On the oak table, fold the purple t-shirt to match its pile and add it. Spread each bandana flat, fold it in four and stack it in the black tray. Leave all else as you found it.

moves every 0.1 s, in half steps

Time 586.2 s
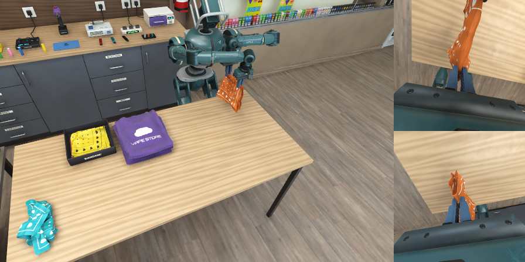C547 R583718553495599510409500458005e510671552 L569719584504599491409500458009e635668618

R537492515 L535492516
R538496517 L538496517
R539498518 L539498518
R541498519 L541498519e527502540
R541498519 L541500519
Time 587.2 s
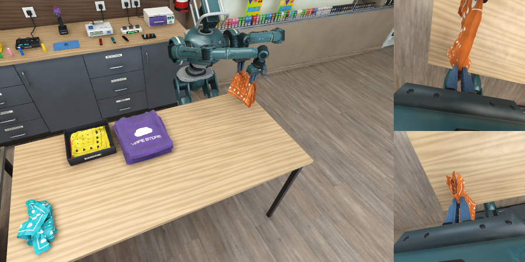C547 R603716563495599510409500458005e531673567 L588717593505599490410500457009e649672636

R499500498
hold
hold
hold
hold
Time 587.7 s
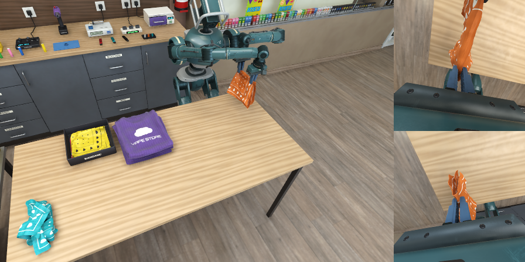C547 R602716562495599510409500458005e531673567 L588717593505599490410500457009e649672636

hold
hold
hold
hold
hold
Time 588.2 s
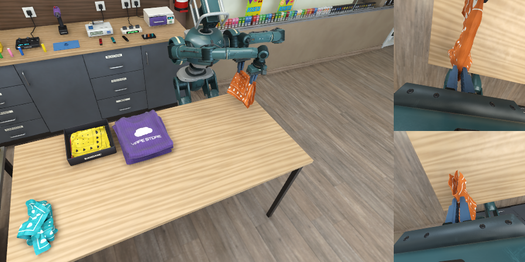C547 R602716562495599510409500458005e531673567 L588717593505599490410500457009e649672636

hold
hold
hold
hold
hold
